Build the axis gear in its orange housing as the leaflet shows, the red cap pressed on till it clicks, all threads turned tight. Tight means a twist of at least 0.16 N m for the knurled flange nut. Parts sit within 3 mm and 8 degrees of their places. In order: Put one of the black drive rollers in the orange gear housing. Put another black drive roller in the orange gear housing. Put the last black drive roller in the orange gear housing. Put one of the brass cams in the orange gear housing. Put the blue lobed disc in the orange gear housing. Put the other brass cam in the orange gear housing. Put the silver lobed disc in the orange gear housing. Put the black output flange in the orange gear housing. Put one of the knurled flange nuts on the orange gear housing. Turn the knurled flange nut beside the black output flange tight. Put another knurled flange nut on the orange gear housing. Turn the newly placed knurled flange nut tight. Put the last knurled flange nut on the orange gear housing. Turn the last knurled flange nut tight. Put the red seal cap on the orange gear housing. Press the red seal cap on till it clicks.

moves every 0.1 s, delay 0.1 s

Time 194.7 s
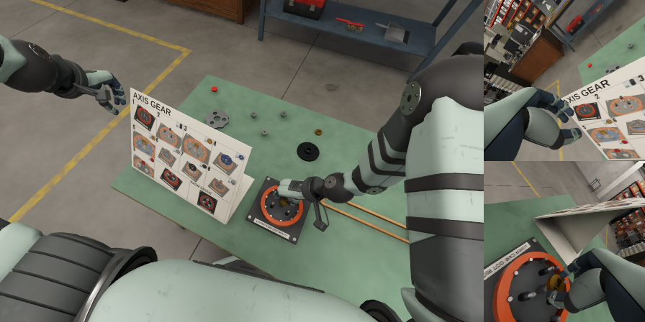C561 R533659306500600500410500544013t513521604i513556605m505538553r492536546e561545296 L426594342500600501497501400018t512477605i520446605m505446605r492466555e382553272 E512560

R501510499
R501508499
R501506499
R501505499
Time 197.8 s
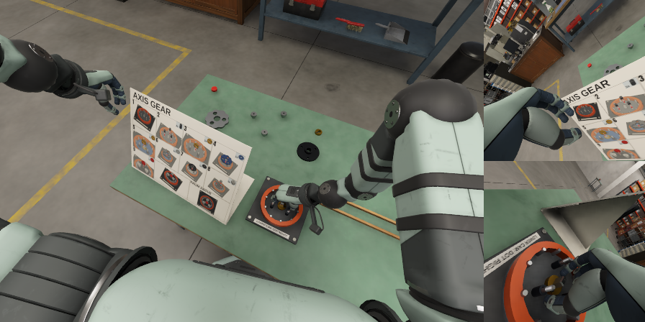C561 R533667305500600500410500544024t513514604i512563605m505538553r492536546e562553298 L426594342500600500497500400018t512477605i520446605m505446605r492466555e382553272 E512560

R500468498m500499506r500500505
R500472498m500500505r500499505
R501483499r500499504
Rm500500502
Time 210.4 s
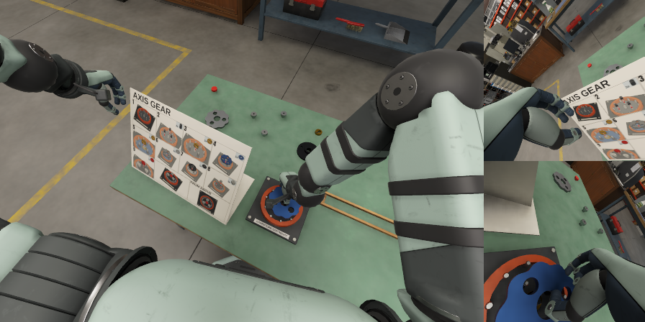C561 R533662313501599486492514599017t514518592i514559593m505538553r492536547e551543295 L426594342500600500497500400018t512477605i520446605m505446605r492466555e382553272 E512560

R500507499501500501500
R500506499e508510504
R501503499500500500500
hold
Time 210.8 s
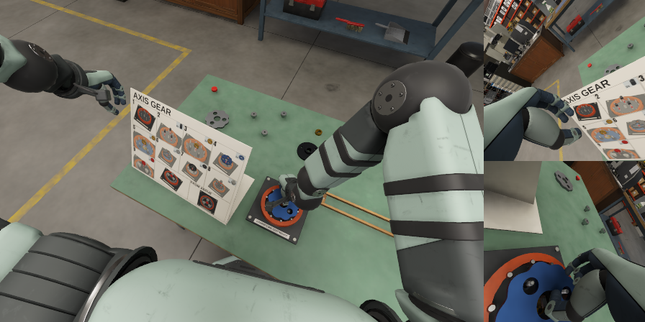C561 R533666313500599487492513599017t514518592i514559593m505538553r492536547e553547296 L426594342500600501497501400018t512477605i520446605m505446605r492466555e382553272 E512560

hold
hold
hold
hold
R501500498
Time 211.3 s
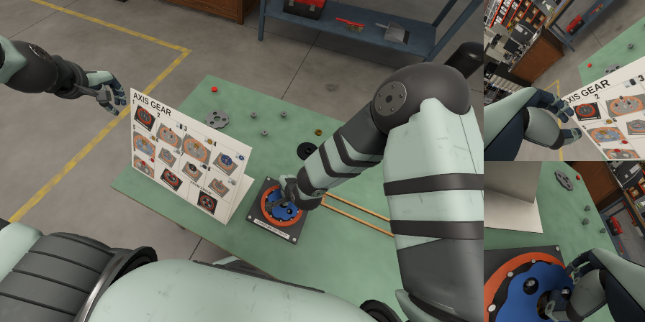C561 R533666313500599487492513599017t514518592i514559593m505538553r492536547e553547296 L426594342500600500497500400018t512477605i520446605m505446605r492466555e382554272 E512560

R501501498
R500502499
R500502499500501500500
hold
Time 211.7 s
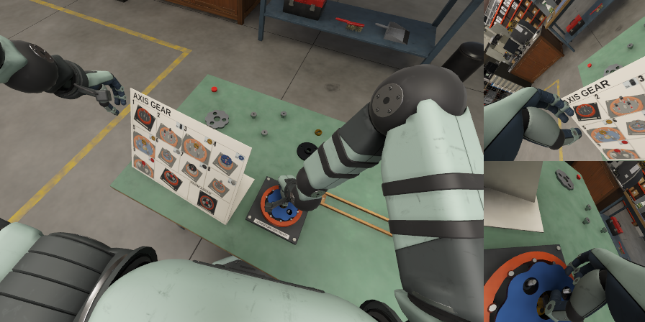C561 R533667313500599487492513599017t514518592i514559593m505538553r492536547e553549297 L426594342500600500497500400018t512477605i520446605m505446605r492466555e382553272 E512560

hold
hold
R501499499t500508497i501492498
Rt500500501i500499500
Rt500499500i500501500
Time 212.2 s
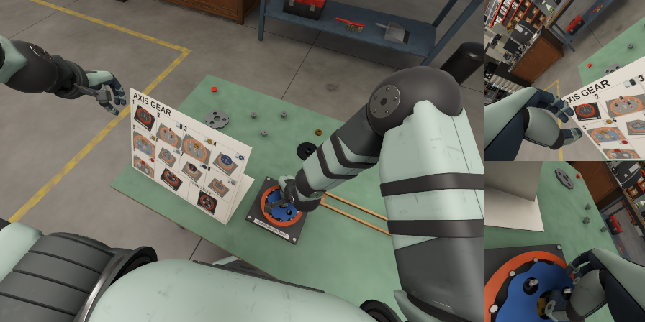C561 R533668313500599487493513599017t514518592i514559593m505538553r492536547e553549297 L426594342500600500497500400018t512477605i520446605m505446605r492466555e382554272 E512560

hold
Rt499495499i499506499m500499504r500499504
Rt499493499i499508499m500500505r500499505
Rt499493499i499508499m500500505r500500506
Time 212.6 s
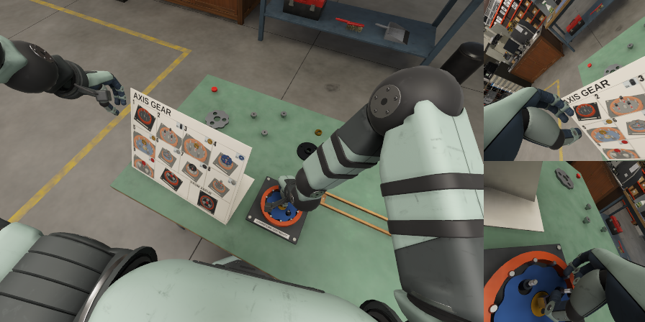C561 R533667313500599487493513599020t513517591i514561592m505537555r492535548e553549297 L426594342500600501497501400018t512477605i520446605m505446605r492466555e382554272 E512560

Rm500500505r500499505
Rm500500504r500499504
Rm500499504
hold
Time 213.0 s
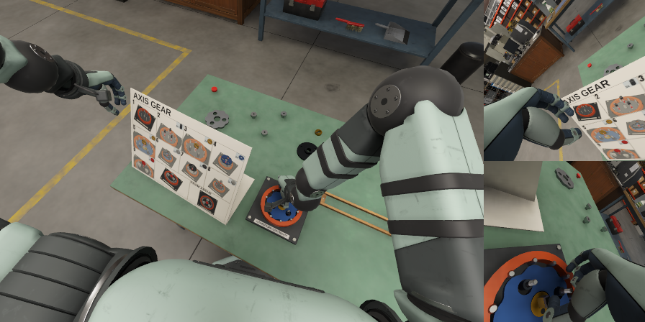C561 R533667313500599487493513599029t513511591i513568592m505537561r492534554e553549297 L426594342500600500497500400018t512477605i520446605m505446605r492466555e382553272 E512560

hold
R501498499
hold
R500497499
R500496498
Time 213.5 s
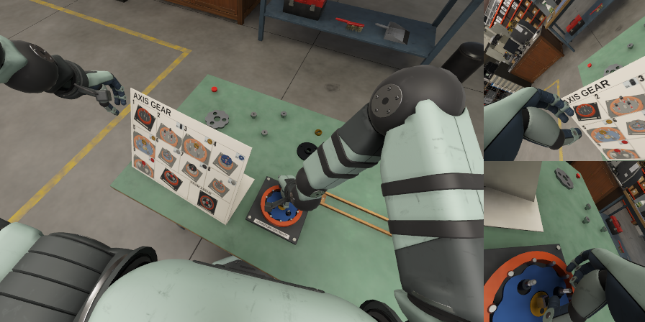C561 R533667313500599487493513599029t513511591i513568592m505536562r492534555e553548297 L426594342500600500497500400018t512477605i520446605m505446605r492466555e382553272 E512560

R500494498
R501494499
R501495499
R501497499
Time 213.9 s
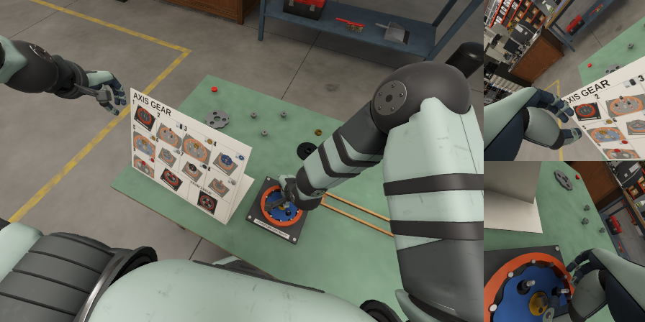C561 R533665313500599487493513599029t513511591i513568592m505536562r492534555e553546296 L426594342500600501497501400018t512477605i520446605m505446605r492466555e382553272 E512560

hold
hold
R501491499501500500500
R502482498502500500500
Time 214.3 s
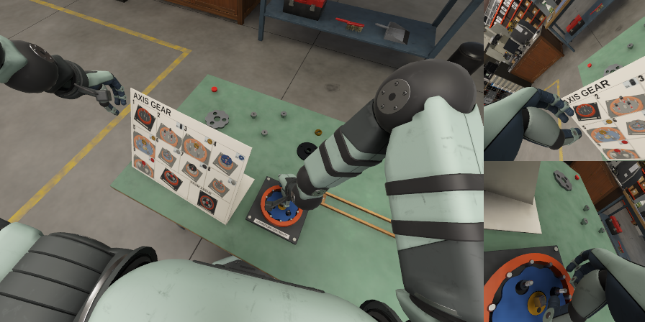C561 R533665313500599487493513599029t513511591i513568592m505536562r492534555e553546296 L426594342500600500497501400018t512477605i520446605m505446605r492466555e382553272 E512560

R509473497503501500500
R519470496503503500500
R535474495503506500500
R550481493503508500500
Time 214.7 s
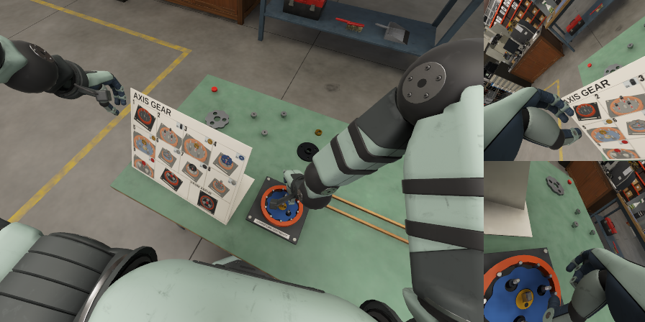C561 R537655312500600491495509599029t513511591i513568592m505536562r492534555e556537292 L426594342500600500497500400018t512477605i520446605m505446605r492466555e382553272 E512560

R559485492503509500500
R561486492503510500500
R561486491503510500500
R559487491503510499500
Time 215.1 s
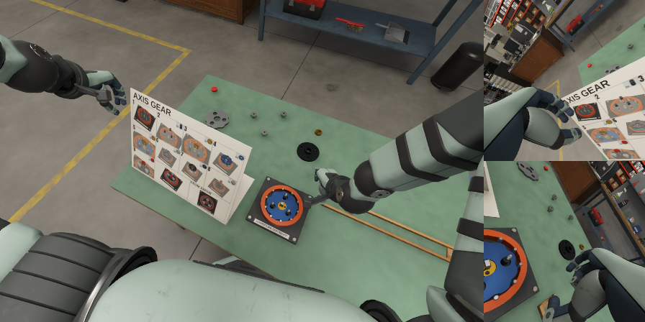C561 R562647310499600496509505599029t513511591i513568592m505536562r492534555e581529281 L426594342500600500497500400018t512477605i520446605m505446605r492466555e381554272 E512560

R560486491503510499500
R559486491502510499500
R560486492502510500500e537494455
R557487492501509500500e527495459
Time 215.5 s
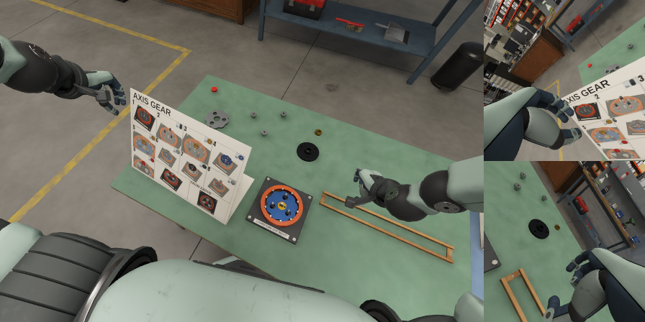C561 R586642307500600499523501597029t513511591i513568592m505536562r492534555e599526264 L426594342500600501497501400018t512477605i520446605m505446605r492466555e381554272 E512560

R551489492500508500500e518495467
R544490494500507499500
R535491496500506499500
R526493497500505500500
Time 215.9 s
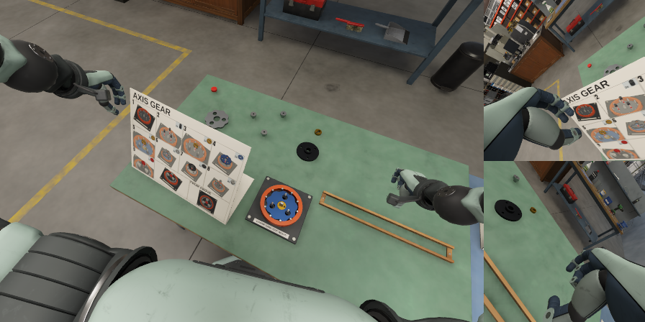C561 R607637305500600500534500594029t513511591i513568592m505536562r492534555e605524253 L426594343500600501497501400018t512477605i520446605m505446605r492466555e381554273 E512560

R514496497
hold
hold
hold
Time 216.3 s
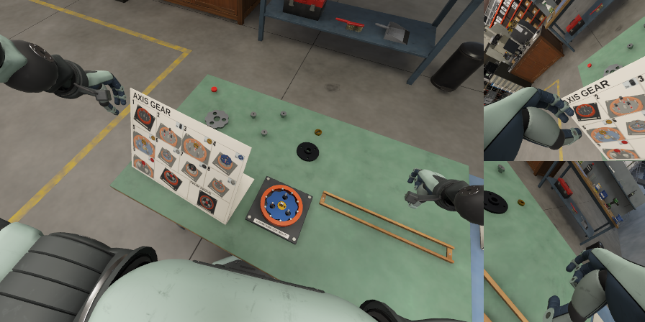C561 R612636304499600500537500593029t513511591i513568592m505536562r492534555e605524251 L426594342500600500497500400018t512477605i520446605m505446605r492466555e381554272 E512560

hold
hold
hold
R499500499
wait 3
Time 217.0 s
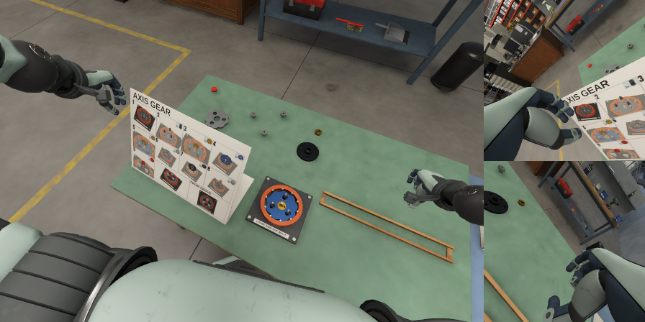C561 R611636304500600500537500593029t513511591i513568592m505536562r492534555e605524251 L426594342500600501497501400018t512477605i520446605m505446605r492466555e381554272 E512560

B503501500
B512505500
B525511500
B537516499
B546520499
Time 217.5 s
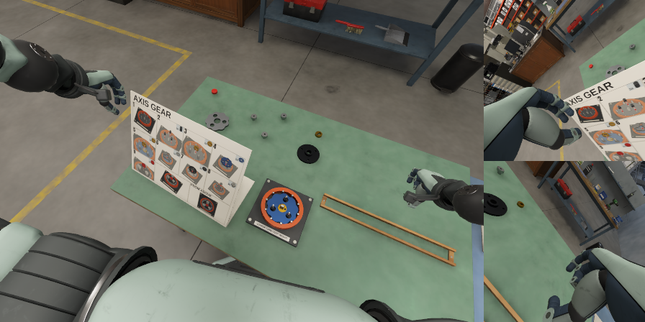C560 R611636305499600500537500593029t513511591i513568592m505536562r492534555e605524254 L426593343500600501497501400018t512477605i520446605m505446605r492466555e381554275 E512560

B549522499
B549522500
R500498498 B544519500
B535515500
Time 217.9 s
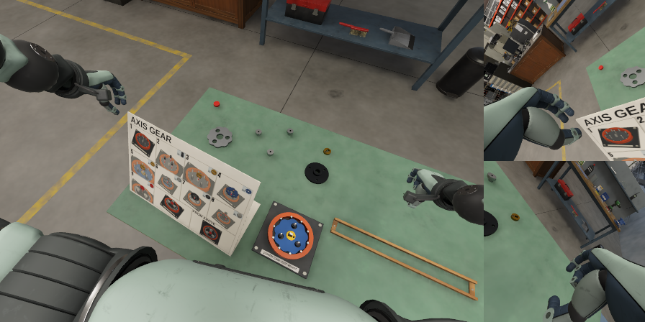C561 R612636303500600499537501593029t513511591i513568592m505536562r492534555e605523252 L426594342500600500497500400018t512477605i520446605m505446605r492466555e381553273 E512560

R501498495501500500500 B523510499
R502499495
hold
hold
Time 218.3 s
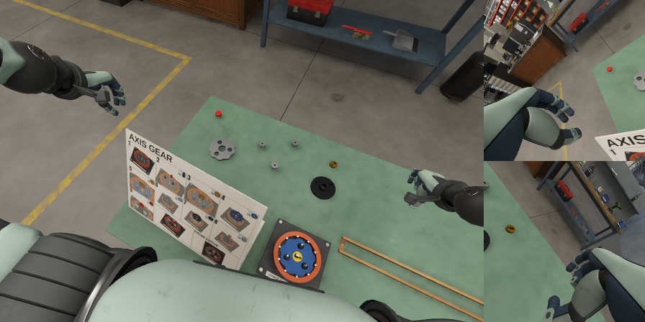C561 R612636303500600500537500593029t513511591i513568592m505536562r492534555e606523248 L426594341500600500497500400018t512477605i520446605m505446605r492466555e382554270 E512560

hold
hold
hold
R499500501
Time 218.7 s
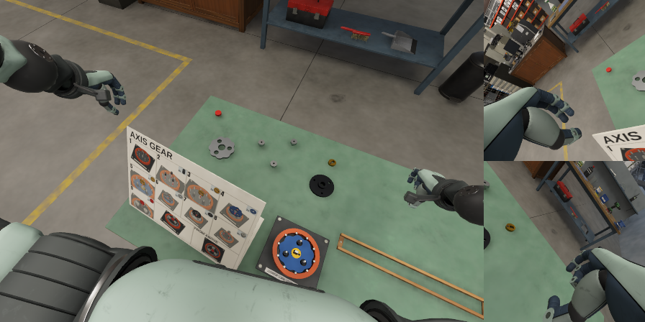C561 R612636304500600500537500593029t513511591i513568592m505536562r492534555e605524251 L426594343500600501497501400018t512477605i520446605m505446605r492466555e381553273 E512560

hold
hold
hold
hold
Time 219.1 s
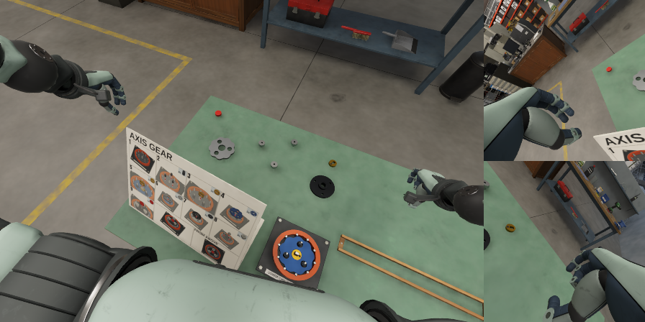C561 R611636304500600500537500593029t513511591i513568592m505536562r492534555e605523251 L426594342500600501497501400018t512477605i520446605m505446605r492466555e381554273 E512560

Ri500501501
Rt501497506i499505507
Rt502490511i499513512
Rt499483512i500516511
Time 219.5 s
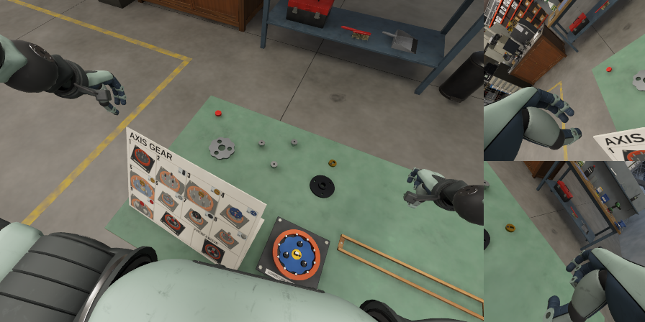C561 R611636304500600500537500593030t513510592i513570594m505536562r492534555e605524251 L426594343500600500497500400018t512477605i520446605m505446605r492466555e381553272 E512560

Rt499483507i501513506
Rt499489502
Ri501503500
Rt500497500
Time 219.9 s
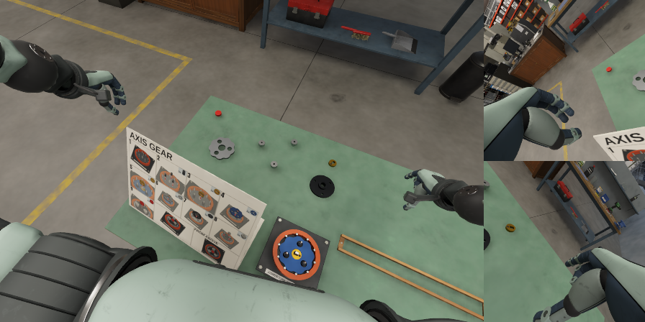C561 R611636304500600500537500593058t513491603i513588604m505536562r492534555e605524251 L426594342500600501497501400018t512477605i520446605m505446605r492466555e381554272 E512560

hold
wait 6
R499501502500498500500t500508501i500496501
R497503505500495500500t500512501i500493501
R495505508500492500500t500514501i500491501
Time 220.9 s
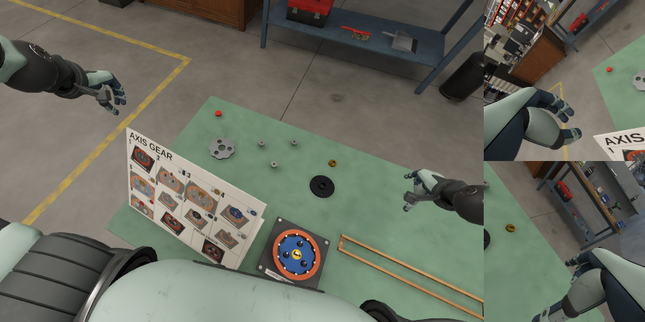C561 R611636305500600500535500594055t513493604i513585605m505536562r492534555e606524252 L426594343500600501497501400018t512477605i520446605m505446605r492466555e381554272 E512560

R494506510500490500500t500513500i500491499
R492509516500485500500t500512500
R489513523500479500500t500506500
R485517529500474500500t500506500i500497499
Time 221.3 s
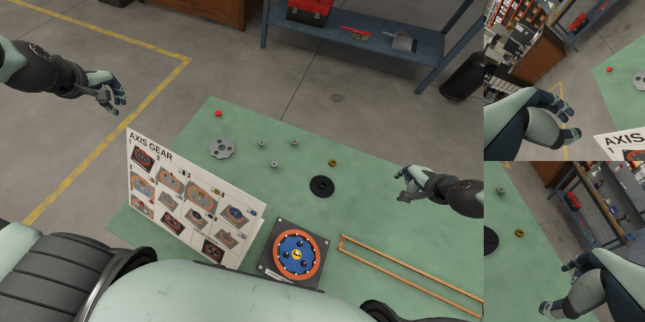C561 R608640311500600500518500598033t513509604i513573606m505536562r492534555e608529256 L426594343500600501497501400018t512477605i520446605m505446605r492466555e381554272 E512560

R482519533501470500500t500504500i500495500
R481520535501468500500i500494500
R481520536500468500500i499495500
R481520535500468500500t500503500i500496500
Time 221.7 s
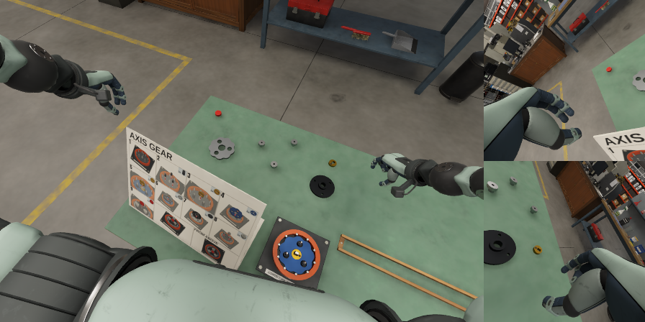C561 R602647323500600500480500598027t513513604i513569605m505536562r492534555e607538265 L426594342500600501497501400018t512477605i520446605m505446605r492466555e381554272 E512560

R481520536501467500500t501511499i501489499m500500498r500500499
R482520535501468500500t500501500i500498500m500501500r500500501
R482520535500469500500t500498500i500501500
R483519531500472500500m500500501r500500501
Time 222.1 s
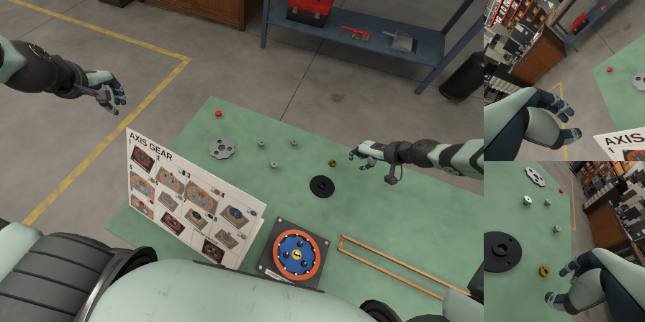C561 R593657340500600500434500575018t513518604i513561605m505537561r492534555e601557282 L426594342500600501497501400018t512477605i520446605m505446605r492466555e381554272 E512560

R485518527501476500500
R490516519501483500500
R495515511501489500500
R498509504
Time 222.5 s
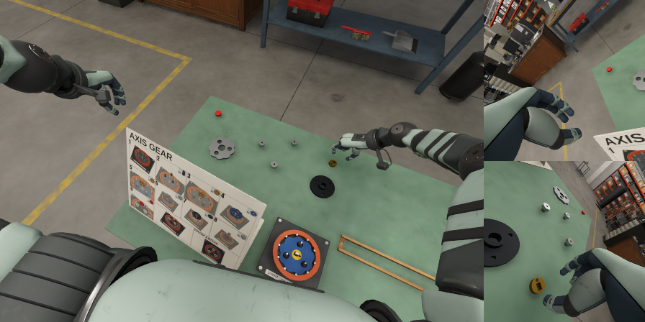C561 R588665350500600500414500551024t513514604i513565605m505536562r492534556e596576287 L426594342500600500497500400018t512477605i520446605m505446605r492466555e381554272 E512560

hold
hold
R501499499500500500500
hold
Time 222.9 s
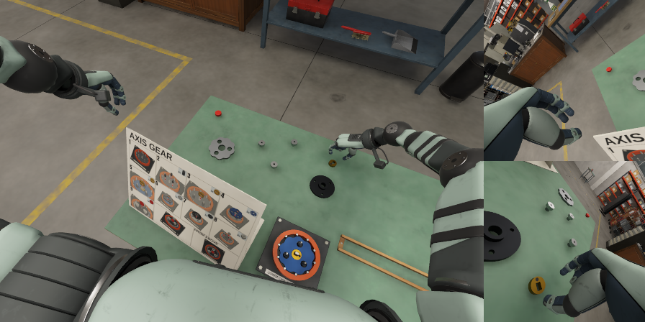C561 R587666351500600500413500549024t513514604i513565605m505536562r492534556e595578287 L426594342500600501497501400018t512477605i520446605m505446605r492466555e381554272 E512560

hold
R498506495500502500500
R496514492500503500500
R496518492
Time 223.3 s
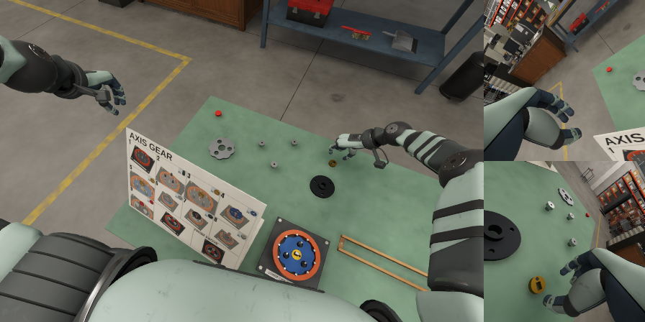C561 R587667351500600500413500549024t513514604i513565605m505536562r492534556e595578287 L426594342500600500497500400018t512477605i520446605m505446605r492466555e381554272 E512560

R498518494
R499515497
R500512498
R500506499501501500500
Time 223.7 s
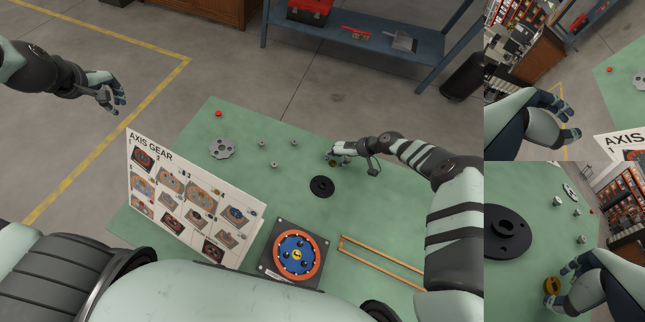C561 R586675349500600500414500551024t513514604i513565605m505536562r492534556e595583287 L426594342500600501497501400018t512477605i520446605m505446605r492466555e381554272 E512560

hold
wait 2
Rt500502500i500499500
Rt500505500i500496500
hold
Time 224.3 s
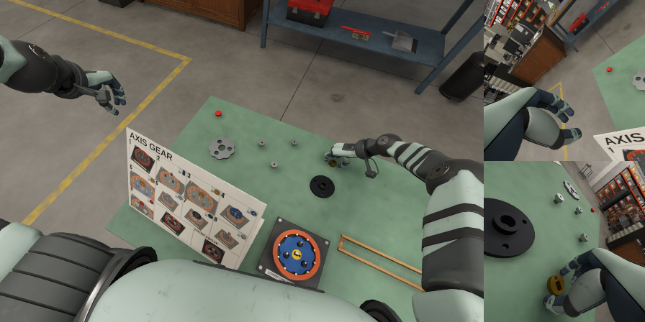C561 R586676349500600500414500551024t513514604i513564605m505536562r492534556e594585286 L426594342500600501497501400018t512477605i520446605m505446605r492466555e381554272 E512560

Rt500505500i500496500
Rt500504500i500496500
Rt500504500i500496500
Rt500504500i500496500
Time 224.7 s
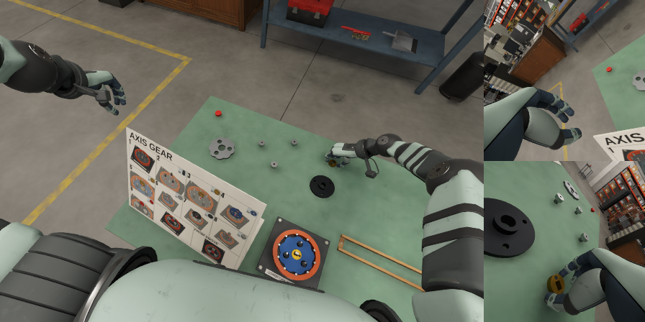C561 R586676349500600500414500551017t513518604i513559605m505536562r492534556e594585286 L426594342500600501497501400018t512477605i520446605m505446605r492466555e381554272 E512560

Rt500504500i500496500
Rt500505500i499500500
Rt500503499i500498499
Rt500507498i500494498m500500499r500500498
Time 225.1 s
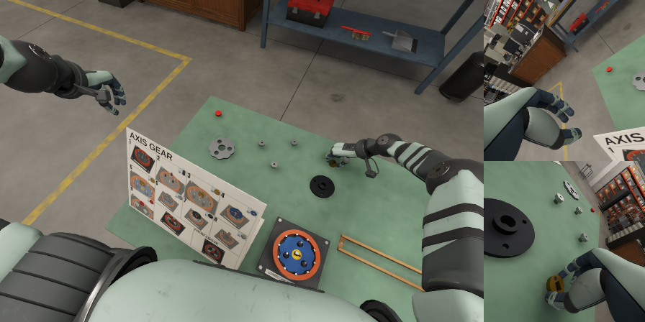C561 R586676349500600500414500551015t513519605i513558605m505536562r492534556e594585287 L426594342500600501497501400018t512477605i520446605m505446605r492466555e381554272 E512560

Rt501511497i502489497m500500497
Rr500500497
R500495499m500500497
R500490499m500500497r500500498
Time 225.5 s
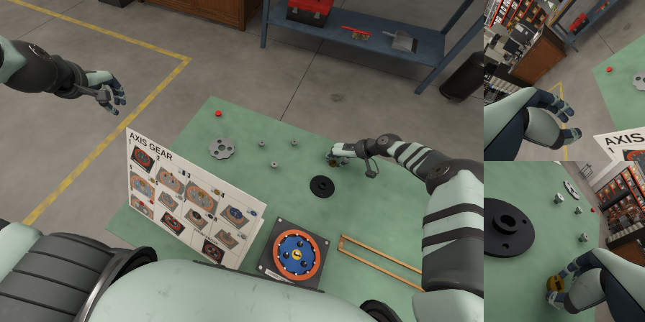C561 R586676349500600500414500551013t513521604i514556605m505536559r492534553e594584286 L426594342500600500497500400018t512477605i520446605m505446605r492466555e381554272 E512560

R500481499500500500500r500500498
R500473498m500500497r500500498
R500464498
R500460498m500500497r500500498
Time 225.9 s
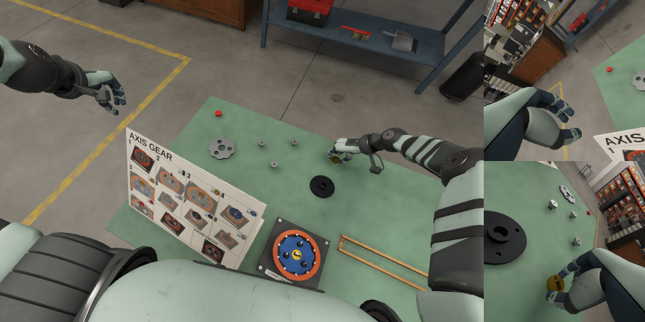C561 R586668349500600500414500551013t513521604i514556605m505537556r492534551e595577287 L426594342500600500497500400018t512477605i520446605m505446605r492466555e381554272 E512560

R500463498
R500471498
R501483498m500501499r500501498
R501493499
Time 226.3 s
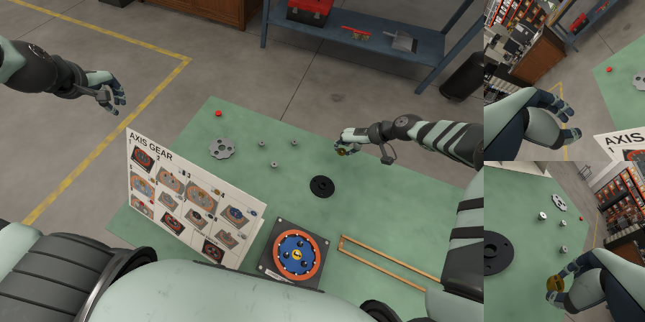C561 R586654349500600500414500551013t513521604i514556605m505537554r492534549e596563286 L426594342500600501497501400018t512477605i520446605m505446605r492466555e381554272 E512560

hold
hold
Rm500501499r500501499
B499501494
B497503484
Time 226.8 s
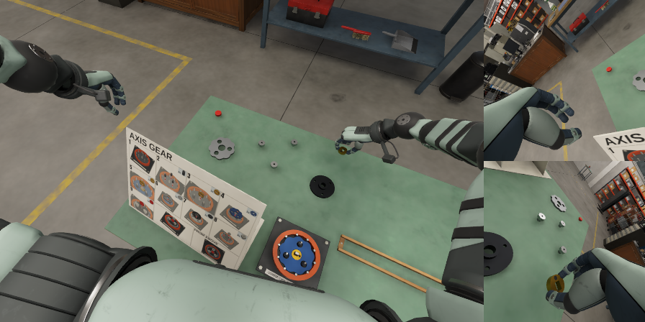C561 R586654349500600500414500551014t513521604i514556605m505538553r492536547e596562286 L426594342500600500497500400018t512477605i520446605m505446605r492466555e381554272 E512560

B494506471
B492509460
B490511450
B488513441
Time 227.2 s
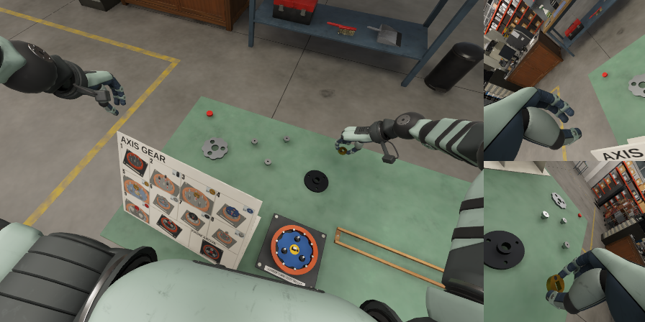C561 R586654348500600500414500551014t513521604i514556605m505538552r492536547e596562286 L426594342500600500497500400018t512477605i520446605m505446605r492466555e381554271 E512560

B486514432
B485516427
B484517421
B484518418
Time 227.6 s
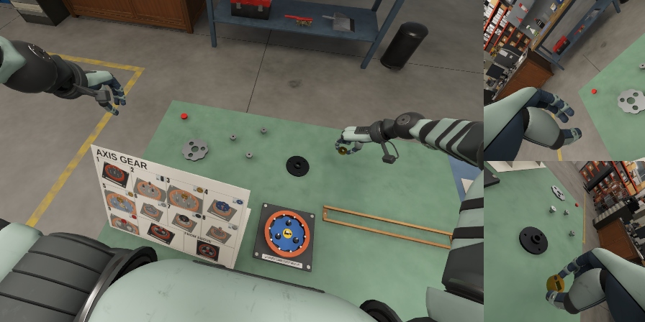C561 R586654349500600500414500551014t513521604i514556605m505538552r492536547e597562282 L426594342500600500497500400018t512477605i520446605m505446605r492466555e381554275 E512560

B484518418
B484518419
B485517422
B486515427
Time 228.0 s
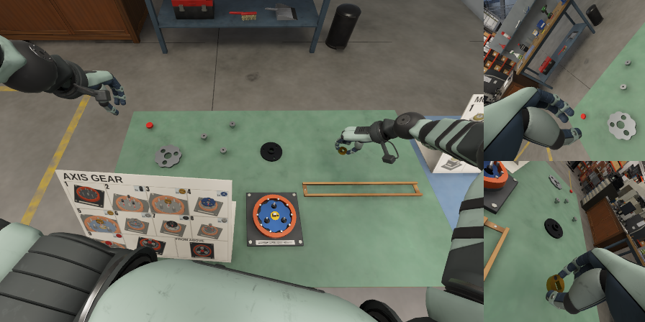C561 R586654349500600500414500551014t513521604i514556605m505538552r492536547e597562283 L426594342500600500497500400018t512477605i520446605m505446605r492466555e382554275 E512560

B487514433
B488512441
B490511451
B492508463
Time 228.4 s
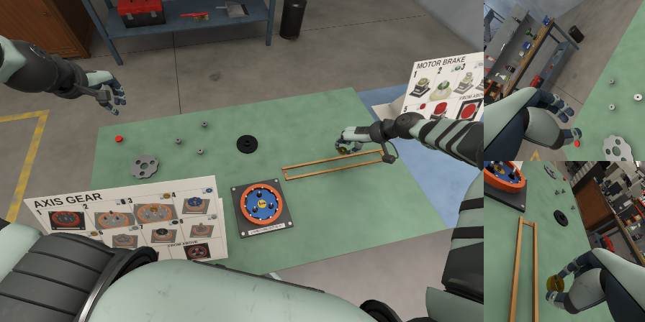C561 R586654349500600500414500551014t513521604i514556605m505538552r492536547e596562284 L426594342500600500497500400018t512477605i520446605m505446605r492466555e381554273 E512560

B495506474
B497503485
hold
hold
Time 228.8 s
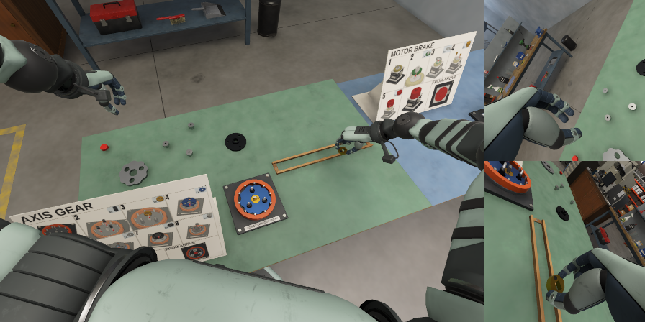C561 R586654349500600500414500551014t513521604i514556605m505538552r492536547e596562286 L426594342500600500497500400018t512477605i520446605m505446605r492466555e382554272 E512560

hold
R500499498
hold
hold
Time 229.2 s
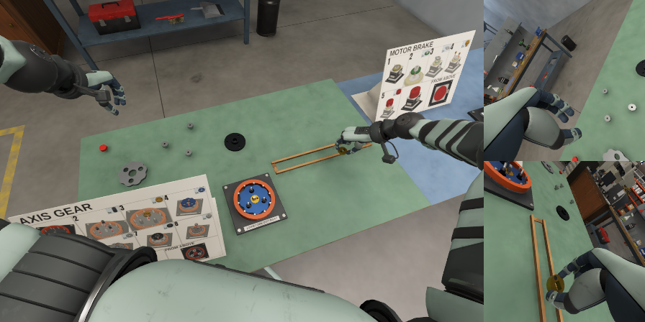C561 R586654349500600500414500551014t513521604i514556605m505538552r492536547e596562286 L426594342500600500497500400018t512477605i520446605m505446605r492466555e381554272 E512560

hold
hold
R497499497
R493499495
R491499494500501500500
